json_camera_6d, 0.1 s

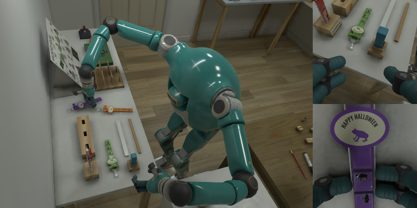R -375 -4 1360, -11 66 74, -55 -66 51, 22, tips 0 -21 128, 12 18 130, -12 18 130. L -47 278 921, -51 3 86, 78 -40 48, 47, tips 0 33 145, 12 -32 147, -12 -32 146. Base. Camera 1040, 11 -67 -74
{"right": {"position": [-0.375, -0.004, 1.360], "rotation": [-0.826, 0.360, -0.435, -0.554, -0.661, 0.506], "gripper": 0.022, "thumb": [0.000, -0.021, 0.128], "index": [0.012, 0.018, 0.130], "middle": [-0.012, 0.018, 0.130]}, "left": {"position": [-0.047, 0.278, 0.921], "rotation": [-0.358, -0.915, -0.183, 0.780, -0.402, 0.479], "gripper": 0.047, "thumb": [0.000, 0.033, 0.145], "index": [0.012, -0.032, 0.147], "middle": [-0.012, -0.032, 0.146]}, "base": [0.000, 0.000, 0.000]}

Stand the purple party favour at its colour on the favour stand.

{"right": {"position": [-0.373, -0.012, 1.347], "rotation": [-0.823, 0.344, -0.453, -0.554, -0.661, 0.506], "gripper": 0.007, "thumb": [0.000, -0.016, 0.126], "index": [0.012, 0.014, 0.128], "middle": [-0.012, 0.013, 0.128]}, "left": {"position": [-0.047, 0.278, 0.921], "rotation": [-0.358, -0.915, -0.183, 0.780, -0.401, 0.479], "gripper": 0.048, "thumb": [0.000, 0.033, 0.145], "index": [0.012, -0.032, 0.147], "middle": [-0.012, -0.032, 0.146]}, "base": [0.000, 0.000, 0.000]}
